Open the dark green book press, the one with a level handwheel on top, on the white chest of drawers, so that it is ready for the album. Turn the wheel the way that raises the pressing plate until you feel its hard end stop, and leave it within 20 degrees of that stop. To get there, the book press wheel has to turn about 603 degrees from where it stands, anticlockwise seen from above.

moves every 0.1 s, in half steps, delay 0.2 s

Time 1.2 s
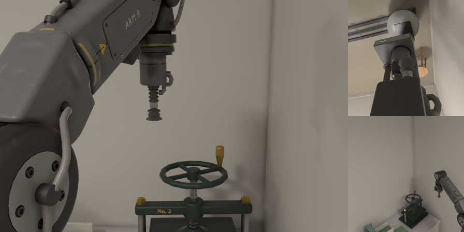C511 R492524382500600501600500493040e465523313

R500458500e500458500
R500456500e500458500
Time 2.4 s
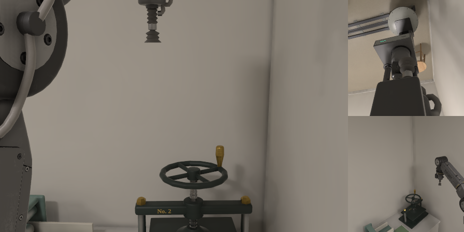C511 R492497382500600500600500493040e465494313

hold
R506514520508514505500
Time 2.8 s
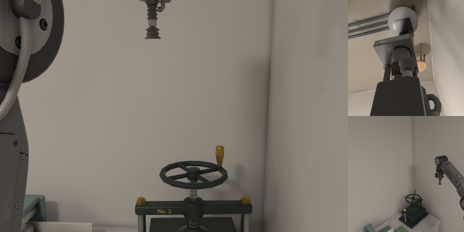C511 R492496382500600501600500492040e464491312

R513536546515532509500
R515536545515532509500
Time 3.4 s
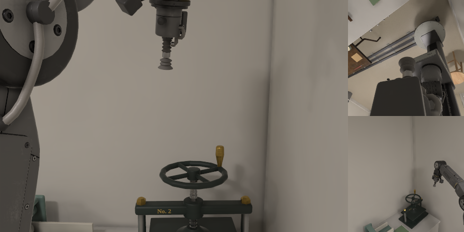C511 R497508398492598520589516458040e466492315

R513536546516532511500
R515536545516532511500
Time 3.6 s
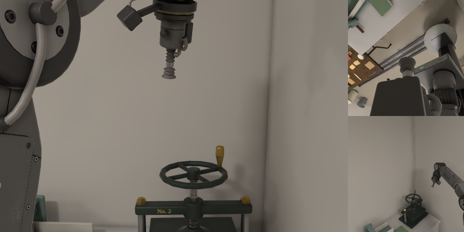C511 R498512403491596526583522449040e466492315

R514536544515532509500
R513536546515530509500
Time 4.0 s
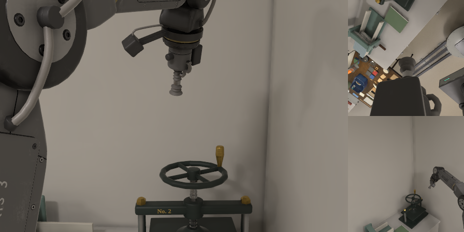C511 R501520413492592539566535433040e467493317

R513536546515532509500
R513536546516532511500
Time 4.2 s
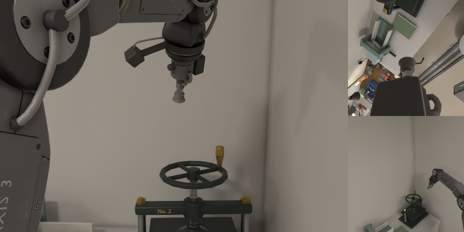C511 R503524418493589545556541428040e468493318

R513536546516532511500
R513536546515532509500
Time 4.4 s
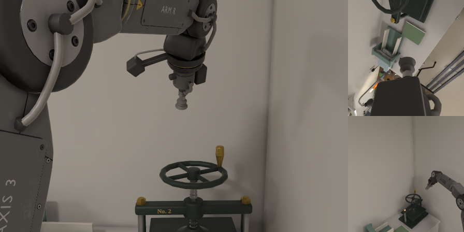C511 R504528424496586551545547424040e468494320

R512534545515532509500
R514536544515532509500
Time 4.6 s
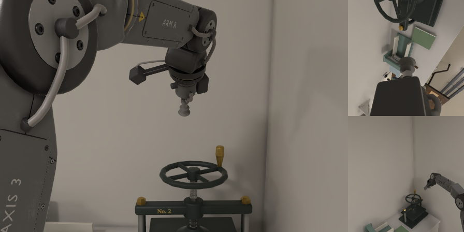C511 R506532429499583556534553422040e468494322

R513536546515530509500
R513538546515530509500
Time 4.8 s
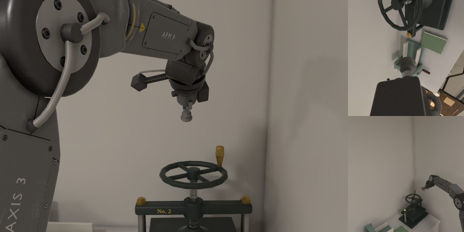C511 R507536433502580560525557422040e468495324

R513536546515532509500
R512536545515532509500
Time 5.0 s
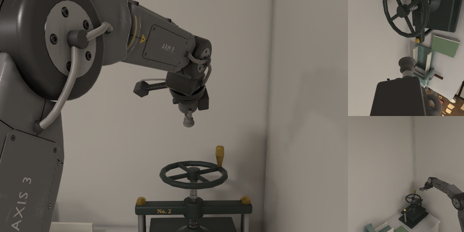C511 R509541439507576564511564424040e469497327

R513536546517532508500
R513536546517532508500
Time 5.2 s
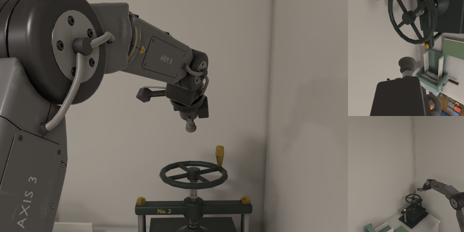C511 R510545444513573567499568427040e468498331

R513534542515530509500
R507520526509518506500
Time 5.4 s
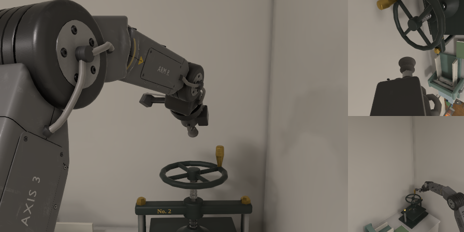C511 R511548448517570569490571431040e468500335

hold
hold
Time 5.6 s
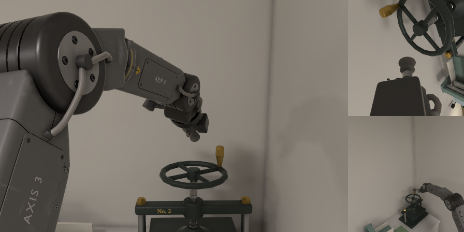C511 R513552454524566571478575437040e466503339

hold
R536522519
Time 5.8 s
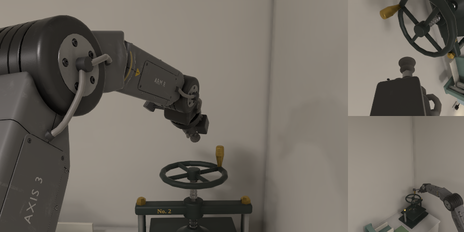C511 R513552454524566571477575438040e466504340

R572542542498500501500
R584552553
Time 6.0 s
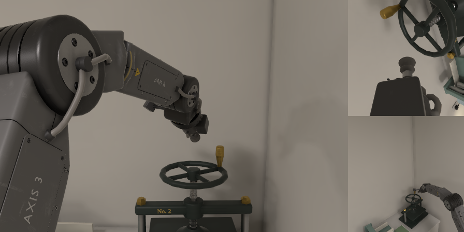C511 R514553455524566571478575438040e466504340

R573552555498498501500
R557550556
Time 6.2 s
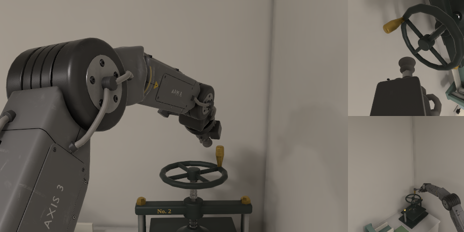C511 R523558460524567570477574437040e471509346

R543550560501498502500
R524540556503498501500
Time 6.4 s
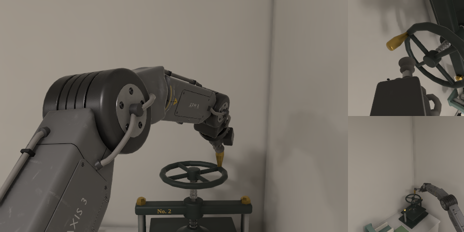C511 R531564466523568570477574436040e478517353

R509528551506500498500
R499516550516500495500
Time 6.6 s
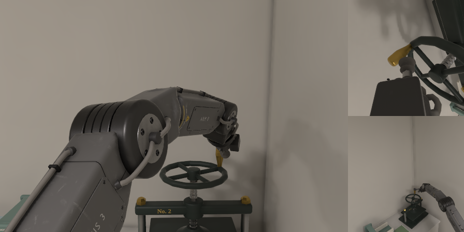C511 R535569473522568570477574436040e482527360

R493508552522500493500
R487502554526500493500
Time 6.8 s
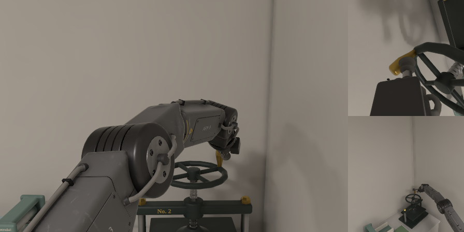C511 R535572478523565572478576438040e485536364

R477500557530498491500
R464502559531496492500
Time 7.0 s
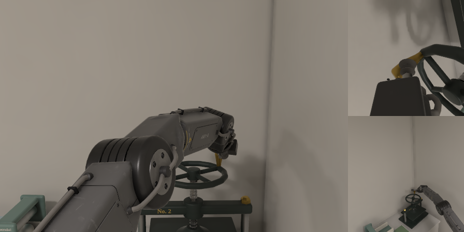C511 R534572484524558578480581446040e485541366

R447498555528492496500
R435492544521488499500
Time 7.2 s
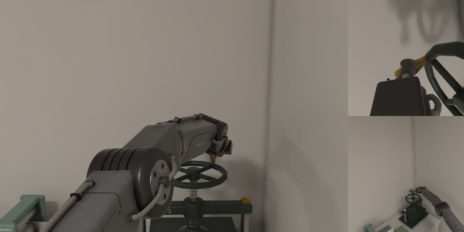C511 R531573490525548584483588455040e485545368

R427486530511486502500
R422482512498484508500
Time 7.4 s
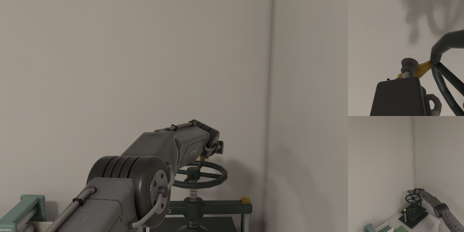C511 R525572496523539589485592463040e484549370

R421482499484484512500
R426486488474486515500
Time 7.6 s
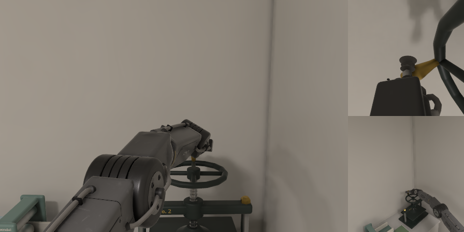C511 R517571498517538591486592465040e482549370

R432496479469490515500
R440498470466496514500
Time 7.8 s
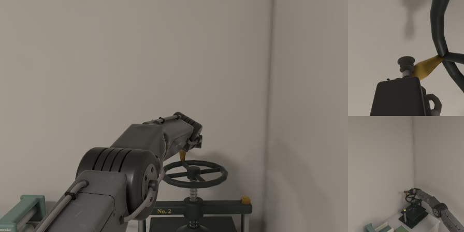C511 R509569498510545589484589457040e480546370

R447500462463500512500
R455502455459504507500
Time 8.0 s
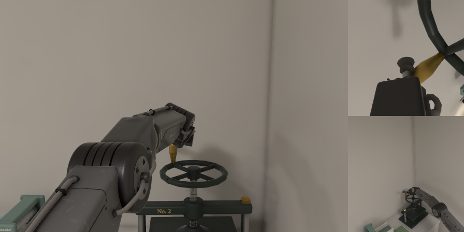C511 R502568495504555583480582446040e477544370

R465504449460508504500
R473502439463512498500
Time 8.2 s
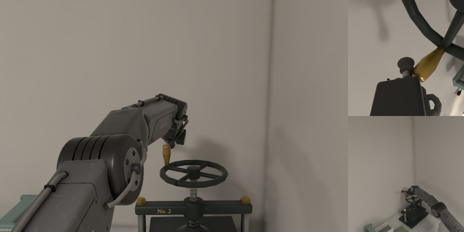C511 R497568491502567575477573435040e474541370

R480502432465512494500
R493504426469512492500
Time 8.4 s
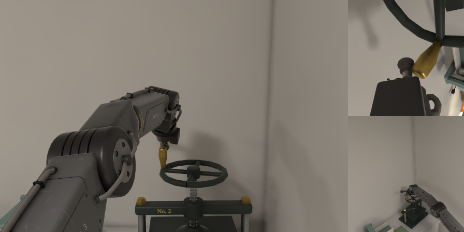C511 R493568485504577564474563426040e471539369

R509508421475510490500
R526512422483508492500
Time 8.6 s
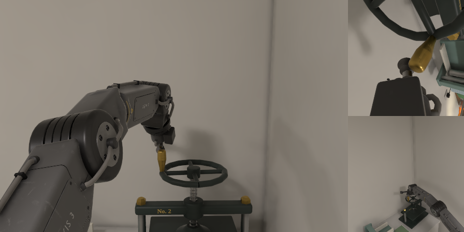C511 R491568477509584554472554420040e467533367

R537514429492504495500
R552510440501502497500
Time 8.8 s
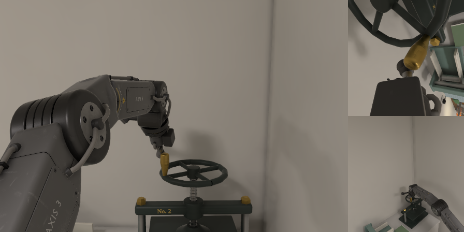C511 R493569469514588546472548417040e463525363

R563504450508500497500
R573500462512498500500
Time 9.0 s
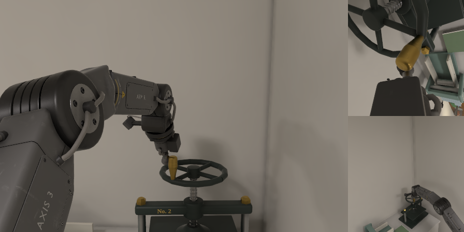C511 R496571463515588545471547417040e462519358

R579498475513498499500
R583498492513500499500
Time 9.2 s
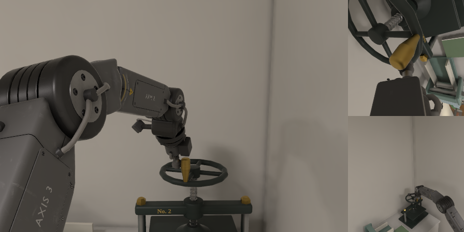C511 R504571456516586548472551418040e464514353

R582496509513500499500
R579498527512500497500
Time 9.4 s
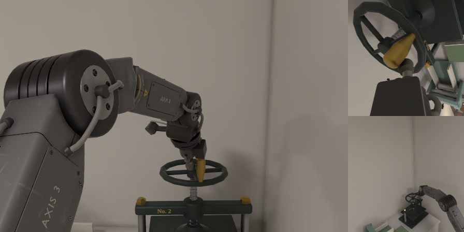C511 R513571454516584552473555421040e468512351

R574500541509500496500
R561498554512500497500
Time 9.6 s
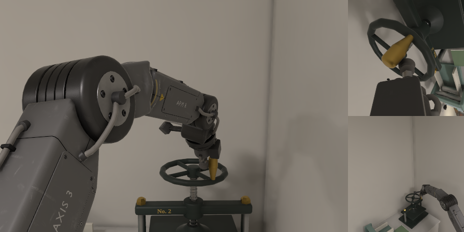C511 R519571455516582555473558423040e473514351

R548498567516500495500
R533498574519500493500
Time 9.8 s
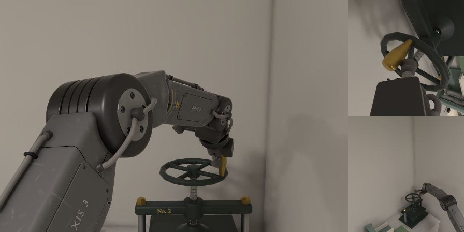C511 R529571461517579559474561425040e478519355

R521498577525502491500
R506498579533502488500
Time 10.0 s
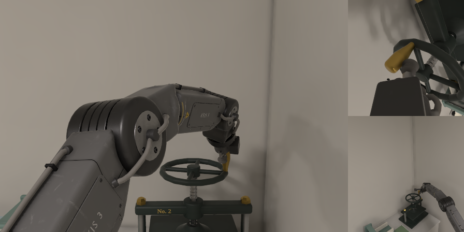C511 R533570469519575563475566429040e482527359

R490500580537500488500
R476502577538500490500
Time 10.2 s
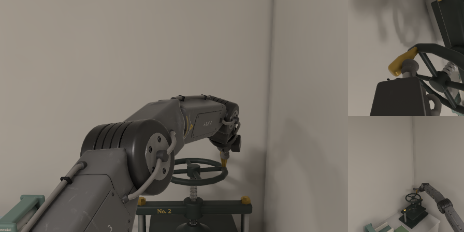C511 R535570477522567571477574437040e484535363

R465502572537498491500
R449500561532492494500
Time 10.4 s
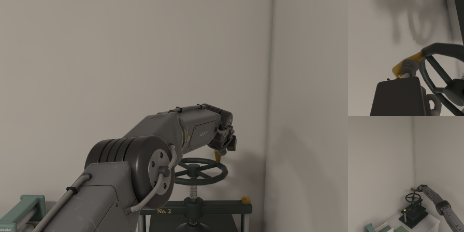C511 R534570483524558577480581445040e485541366

R434496549522488498500
R428486532511486502500
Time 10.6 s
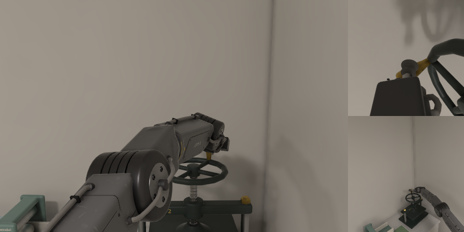C511 R529570493525544586484590459040e484547369

R423482516500484507500
R422480498487484513500
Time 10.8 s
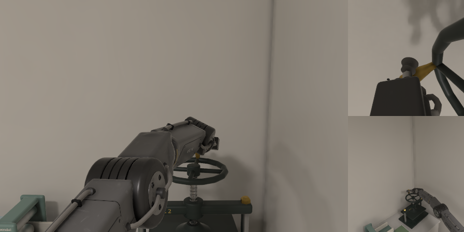C511 R522569497521538590486593465040e483550370

R421488489475484516500
R430494481469490515500
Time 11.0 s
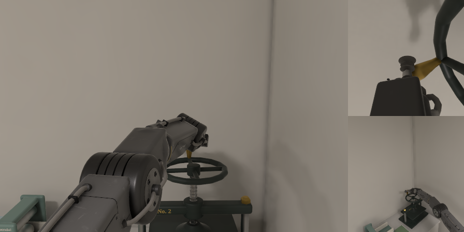C511 R514567498514540591485591462040e481548370

R439498472465496513500
R447500462463500512500
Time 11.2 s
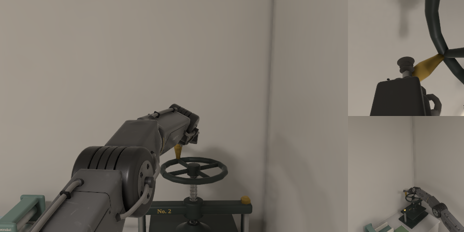C511 R506566497507550587482586452040e478545370

R455504455460504509500
R462504448462508503500
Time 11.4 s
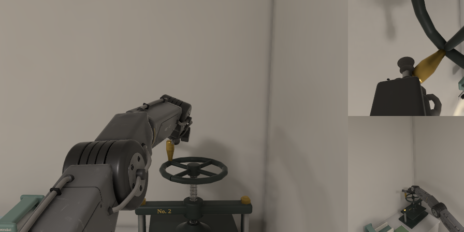C511 R500566493503560580479578441040e475543370

R469504441462510500500
R478502433463512495500
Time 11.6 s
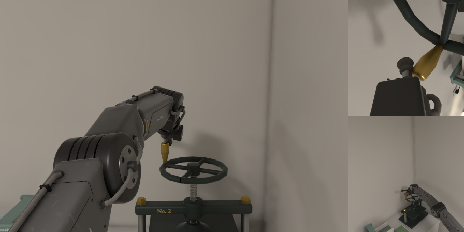C511 R495566488503571570476568431040e473541370

R490504425466512491500
R507508422475510490500
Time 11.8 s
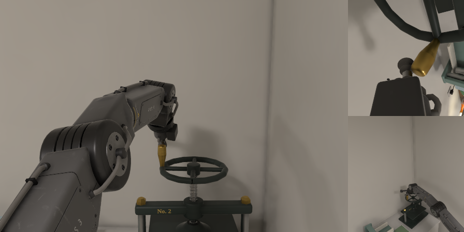C511 R493566483505578562474561425040e469536368

R522512424483508492500
R537512429
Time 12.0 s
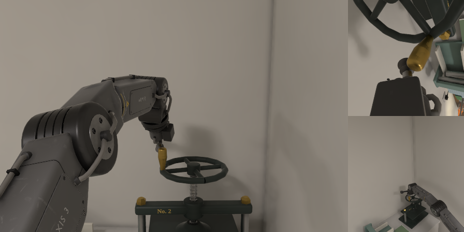C511 R492566473511586549472550418040e465530365

R548510438501502497500
R554504451505500497500
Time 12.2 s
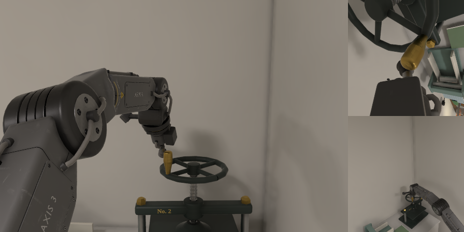C511 R494568465515588545471547417040e462522361

R548500467506500498500
R529500482
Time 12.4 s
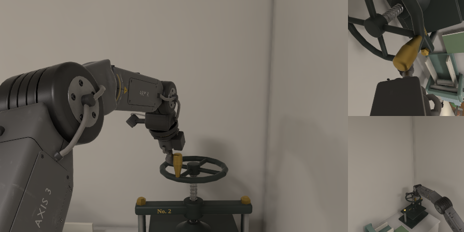C511 R500569459516588546471548417040e463516355

hold
hold
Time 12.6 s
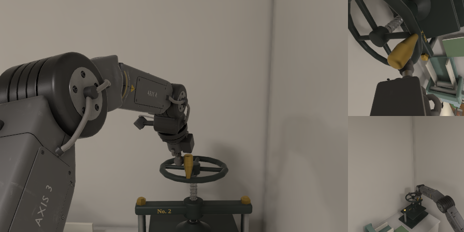C511 R505569456516587547471550418040e464513352

hold
R501500502
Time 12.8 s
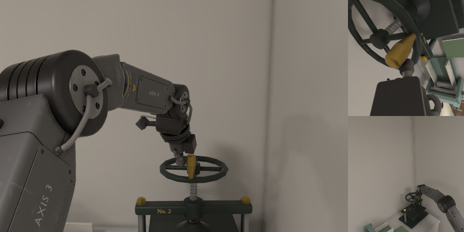C511 R505569455516587548471550418040e465513352

hold
R506500501503500501500
R510500501
R513498499
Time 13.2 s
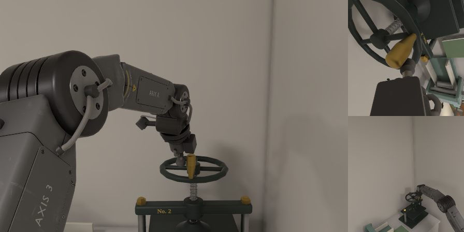C511 R505569456516586548471550418040e465513352

R513500499502500499500
R512500497
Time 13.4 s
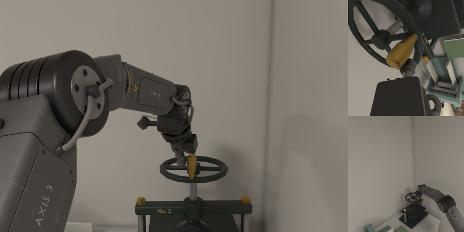C511 R506569456516586549471551419040e465513352

R512500497503498501500
R513500499
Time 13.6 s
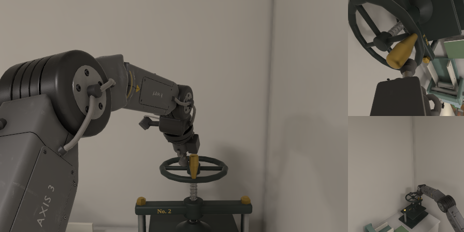C511 R507569455516586549472552419040e466513352

R513498499502500499500
R515498497
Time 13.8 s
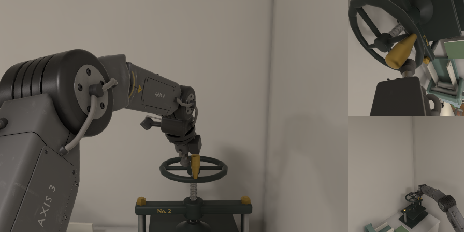C511 R508569455515585550472552420040e466512351

R518500495502500499500
R502500499500500500500
